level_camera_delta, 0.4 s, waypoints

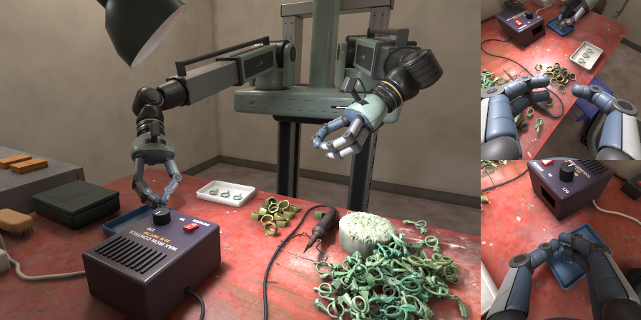R -165 245 524, 22 67 -71, -91 -13 -41, 0, tips 0 -10 146, 12 5 146, -12 7 147. L 156 163 565, -78 61 -11, -13 0 99, 30, tips 0 24 130, 12 -23 131, -12 -23 130. Camera 1048, 0 31 95, 100 2 0

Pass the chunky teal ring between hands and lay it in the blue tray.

R500516500t500504498i500500500m500496499 L500500500500500500499t500500500i500500500m500500500
